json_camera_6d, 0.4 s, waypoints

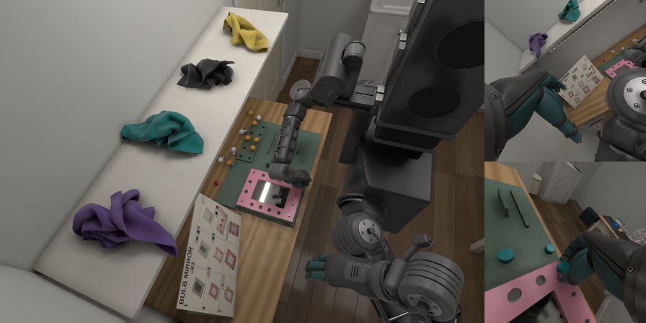R 271 106 1321, 11 53 84, 96 -28 6, 22, tips 15 28 124, 24 66 126, 6 65 126, -10 40 66. L 214 252 617, 11 54 84, 93 25 -28, 96, tips 15 12 123, 21 -106 124, 4 -106 125, -13 -107 122. Base. Camera 1250, -11 -54 -84
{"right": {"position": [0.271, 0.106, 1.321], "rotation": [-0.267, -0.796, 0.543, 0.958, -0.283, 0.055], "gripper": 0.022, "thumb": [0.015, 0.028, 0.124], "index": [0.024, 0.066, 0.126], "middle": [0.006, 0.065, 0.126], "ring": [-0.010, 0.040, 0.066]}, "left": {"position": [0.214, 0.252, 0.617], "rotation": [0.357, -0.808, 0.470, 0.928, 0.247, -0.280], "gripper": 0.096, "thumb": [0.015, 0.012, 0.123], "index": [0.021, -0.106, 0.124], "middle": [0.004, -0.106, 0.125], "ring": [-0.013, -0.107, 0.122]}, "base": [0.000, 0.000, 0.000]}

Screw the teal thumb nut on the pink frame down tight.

{"right": {"position": [0.272, 0.105, 1.322], "rotation": [0.008, -0.843, 0.538, 0.994, -0.053, -0.098], "gripper": 0.004, "thumb": [0.016, 0.038, 0.122], "index": [0.023, 0.060, 0.124], "middle": [0.006, 0.060, 0.123], "ring": [-0.010, 0.040, 0.064]}, "left": {"position": [0.214, 0.252, 0.617], "rotation": [0.357, -0.808, 0.470, 0.928, 0.247, -0.280], "gripper": 0.096, "thumb": [0.015, 0.012, 0.123], "index": [0.021, -0.106, 0.124], "middle": [0.004, -0.106, 0.125], "ring": [-0.013, -0.107, 0.122]}, "base": [0.000, 0.000, 0.000]}
